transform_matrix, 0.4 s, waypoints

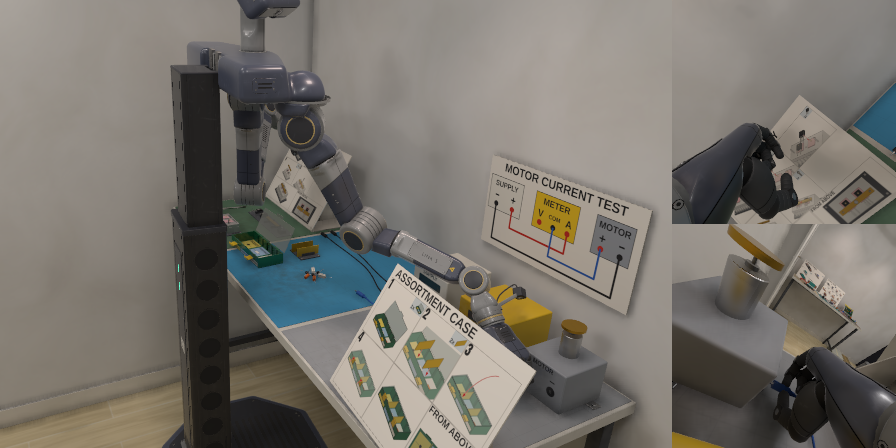R 405 -667 28, 5 -17 -98, -3 -98 17, 0, tips 18 36 105, 19 56 107, 7 45 62, -10 43 56, -22 41 51. L 360 443 262, 26 22 -94, -96 4 -26, 12, tips 17 -28 106, 17 -66 108, 6 -43 74, -10 -41 66, -22 -39 59. Base. Camera -425 -1477 811, 40 84 -36, 91 -42 4
right matrix: 0.998 -0.030 0.054 0.405 -0.021 -0.985 -0.172 -0.667 0.058 0.170 -0.984 0.028; gripper: 0.000; thumb: 0.018 0.036 0.105; index: 0.019 0.056 0.107; middle: 0.007 0.045 0.062; ring: -0.010 0.043 0.056; little: -0.022 0.041 0.051
left matrix: 0.023 -0.965 0.262 0.360 -0.975 0.037 0.221 0.443 -0.223 -0.260 -0.940 0.262; gripper: 0.012; thumb: 0.017 -0.028 0.106; index: 0.017 -0.066 0.108; middle: 0.006 -0.043 0.074; ring: -0.010 -0.041 0.066; little: -0.022 -0.039 0.059
base: 0.000 0.000 0.000

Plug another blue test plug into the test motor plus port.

right matrix: 0.997 -0.041 0.063 0.411 -0.029 -0.985 -0.173 -0.666 0.069 0.170 -0.983 0.029; thumb: 0.021 0.054 0.096; index: 0.023 0.036 0.092
left matrix: 0.023 -0.965 0.262 0.360 -0.975 0.037 0.220 0.443 -0.222 -0.260 -0.940 0.262; gripper: 0.013; thumb: 0.017 -0.027 0.107; index: 0.018 -0.067 0.108; middle: 0.006 -0.043 0.075; ring: -0.010 -0.040 0.066; little: -0.021 -0.040 0.059
